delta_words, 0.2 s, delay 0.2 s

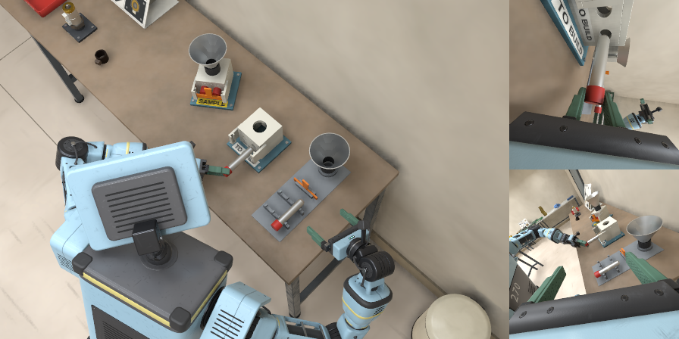R 83 1556 544, -57 37 73, 82 25 51, 110. L -246 1780 815, 96 25 -7, 23 -95 -23, 31. Base. Camera 2701, -7 91 42, 100 8 0

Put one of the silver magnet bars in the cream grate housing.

R right 0 L right 18 away 18 tipright 1 close 31 B500500500
